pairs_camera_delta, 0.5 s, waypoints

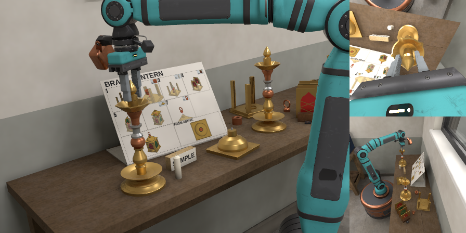R -115 -59 1080, 9 95 29, -51 30 -81, 37. Camera 516, -9 -95 -29

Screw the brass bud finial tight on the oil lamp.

position x=+0 y=+0 z=+0 rotation rx=-6.4 ry=-64.1 rz=-19.3
